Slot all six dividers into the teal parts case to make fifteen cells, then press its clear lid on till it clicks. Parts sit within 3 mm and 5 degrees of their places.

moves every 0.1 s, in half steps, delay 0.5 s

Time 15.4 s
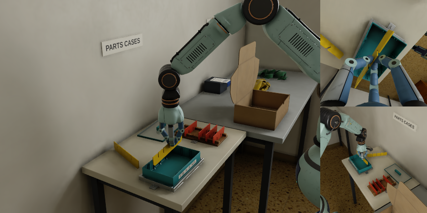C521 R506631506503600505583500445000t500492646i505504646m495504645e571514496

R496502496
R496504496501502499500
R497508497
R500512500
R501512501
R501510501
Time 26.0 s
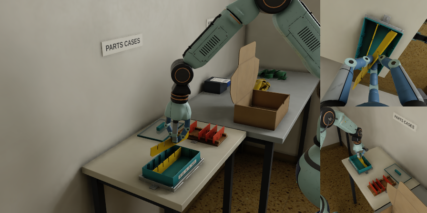C521 R510626501495600505576507435000t500491646i505504646m495504645e579506494

hold
hold
hold
R500502500499498501500
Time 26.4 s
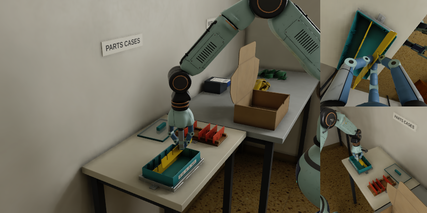C521 R514631499504600506583500445000t500491646i505504646m495504645e575509493

R499506501499496501500
R497510503497496500500
R497510503497496500500
R499512501
R500512500
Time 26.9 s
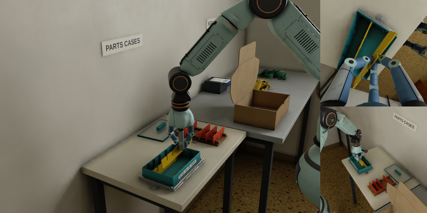C521 R514631499504600505583500445000t500491646i505504646m495504645e575509493

R501512501
R501510501
R500510500
R500512500
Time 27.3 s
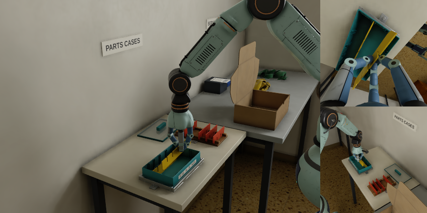C521 R514633500503600504585499447000t500491646i505504646m495504645e575510494

R500512500
R500510500
R498510496
R497510495
